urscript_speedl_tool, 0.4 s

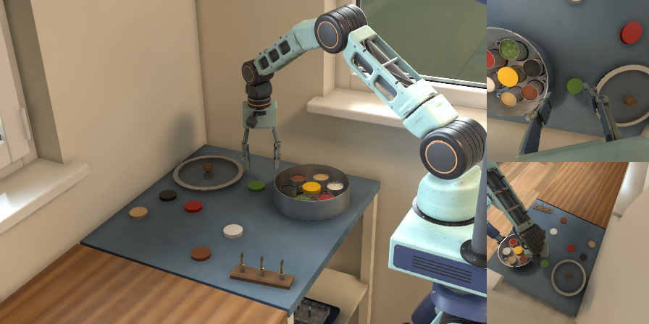R 12 895 1670, 0 100 1, -100 0 3, 68. Base. Camera 990, -2 47 88, 100 5 0

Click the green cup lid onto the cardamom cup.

speedl(in_tool([-0.016, 0.039, 0.071, 0.00, 0.04, 0.31]), a=5)
rq_move(130)
set_base([0.000, 0.000, 0.000])
